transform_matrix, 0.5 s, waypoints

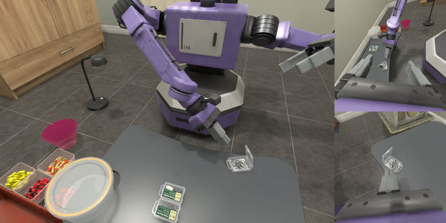R 528 184 335, 20 74 -64, 97 -26 0, 0. L 397 314 544, 39 -74 -54, -89 -15 -43, 94. Camera 948 166 775, -71 -29 -64, -36 93 -2
right matrix: 0.165 0.966 0.199 0.528 0.621 -0.259 0.740 0.184 0.766 0.001 -0.643 0.335; gripper: 0.000
left matrix: -0.236 -0.889 0.393 0.397 -0.653 -0.155 -0.741 0.314 0.720 -0.431 -0.544 0.544; gripper: 0.094

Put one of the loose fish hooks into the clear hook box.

right matrix: 0.167 0.966 0.196 0.559 0.623 -0.258 0.738 0.225 0.764 -0.002 -0.646 0.311
left matrix: -0.236 -0.889 0.393 0.397 -0.653 -0.154 -0.741 0.314 0.719 -0.432 -0.544 0.544
